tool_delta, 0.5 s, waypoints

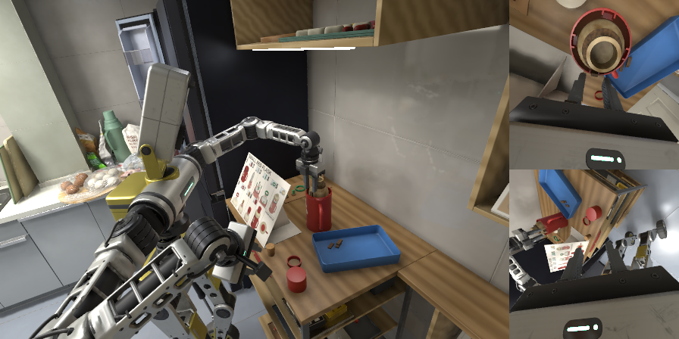R -59 463 442, 27 81 52, -37 59 -72, 42. L 165 582 920, 0 100 0, 63 0 -78, 31. Base. Camera 1630, -5 46 89, 99 12 0

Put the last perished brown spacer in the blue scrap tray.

R500500500 L500500523500500500500 B500500500
